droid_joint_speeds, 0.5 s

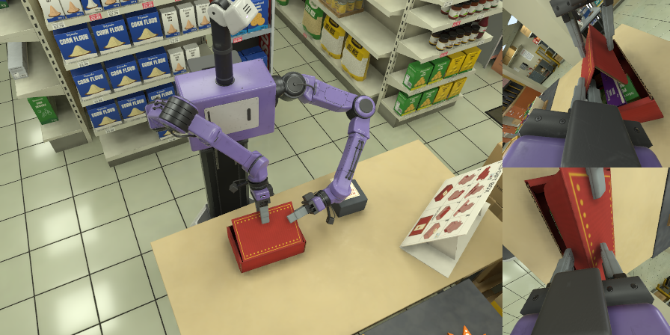R joints 134 -6 47 116 -76 -49 38, 420 18 950, 41 -1 -91, 91 -2 41, 51. L joints 48 66 99 105 1 -44 -158, 455 113 938, 18 -97 -17, -62 2 -79, 8. Torso joints 795. Base. Camera 1171 -248 2181, -61 18 -77, 30 95 -1

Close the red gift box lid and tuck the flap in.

[-0.11, -0.23, -0.02, 0.11, -0.54, -0.36, 0.87, 0.56, -0.56, -0.07, 0.52, -0.03, -0.20, -0.06, -0.21, 0.77, 0.000, 0.000, 0.000, 0.000]
